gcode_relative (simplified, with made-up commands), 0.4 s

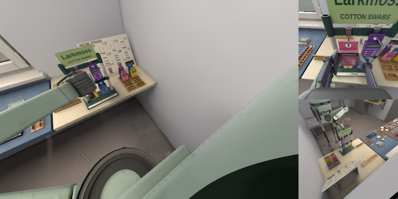R 771 20 238, 86 6 -50, 7 -100 0, 51. Base. Camera 220 -42 591, 53 -35 -77, -56 -83 0

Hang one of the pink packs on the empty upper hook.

G91 G1 X29.6 Y2.0 Z-3.7 A0.0 B0.0 C0.0 S49.0
